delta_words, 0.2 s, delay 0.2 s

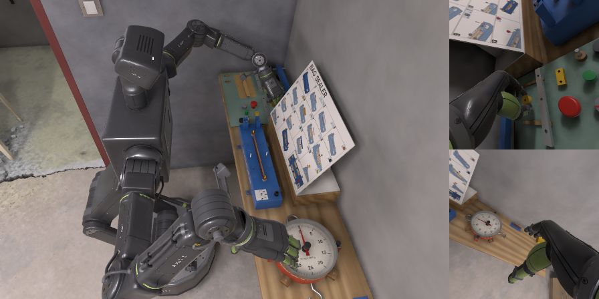R 98 666 259, 0 100 0, 100 0 5, 96, tips 15 -12 123, 21 106 124, 4 106 125, -13 107 122, -28 104 102. L 255 1056 1113, 22 97 13, -50 0 87, 8, tips 15 -31 124, 15 -64 125, 6 -44 64, -10 -41 58, -21 -40 52. Base. Camera 1095, 2 79 62, 100 -3 0

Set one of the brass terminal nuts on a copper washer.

R left 1 L left 34 up 39 near 39 ccw 15 close 8t502485495i503515495m500499499r500499499l500499499 B500500500
